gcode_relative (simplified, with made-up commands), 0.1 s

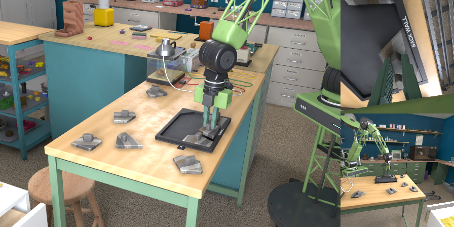R 769 143 35, 0 0 -100, -62 78 0, 16. Base. Camera 1306 1069 554, -36 -84 -41, -93 37 6

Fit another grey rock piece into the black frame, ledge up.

G91 G1 X0.1 Y0.1 Z-0.7 A-0.2 B0.2 C0.0 S8.0
